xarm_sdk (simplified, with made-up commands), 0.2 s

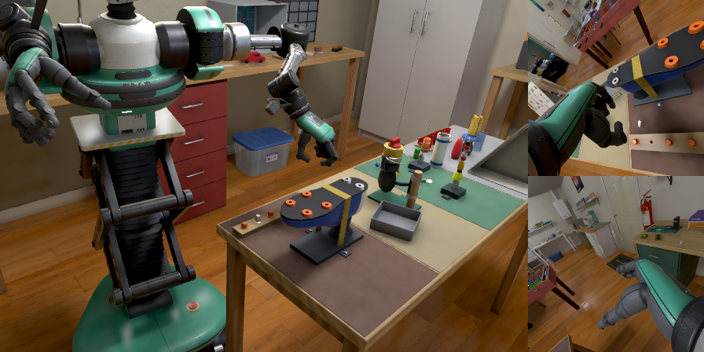R 527 -187 409, 63 56 -54, 70 -72 6, 96, tips 15 -12 123, 21 106 124, 4 106 125, -13 107 122, -28 104 102. L 399 369 152, 1 6 -100, -85 -52 -4, 17, tips 17 -22 106, 18 -65 106, 6 -44 73, -10 -40 65, -22 -39 59. Base. Camera 1136 -254 614, -75 47 -46, 51 86 5
right.set_servo_cartesian([526.7, -187.3, 408.8, 173.3, -57.4, 49.9])
right.set_gripper_position(850)
right.move_thumb(14.9, -12.0, 123.1)
right.move_index(21.1, 105.6, 124.2)
right.move_middle(4.0, 106.3, 125.3)
right.move_ring(-12.5, 106.7, 121.6)
right.move_little(-28.1, 104.4, 102.2)
left.set_servo_cartesian([399.3, 369.4, 152.2, -177.6, 2.7, -58.6])
left.set_gripper_position(152)
left.move_thumb(16.6, -22.3, 106.1)
left.move_index(17.7, -65.5, 106.4)
left.move_middle(6.2, -43.6, 73.0)
left.move_ring(-10.1, -40.4, 64.7)
left.move_little(-21.5, -39.4, 58.6)
base.move(0.0, 0.0, 0.0)

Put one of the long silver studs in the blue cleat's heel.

right.set_servo_cartesian([526.8, -187.3, 408.8, 173.3, -57.4, 49.8])
left.set_servo_cartesian([399.2, 370.3, 140.9, -177.1, 2.7, -68.6])
left.set_gripper_position(138)
left.move_thumb(17.6, -25.3, 106.1)
left.move_index(17.1, -67.1, 107.5)
left.move_middle(6.0, -43.6, 74.8)
left.move_ring(-10.1, -39.9, 66.6)
left.move_little(-21.3, -39.7, 59.8)
base.move(-0.1, 0.1, 0.0)
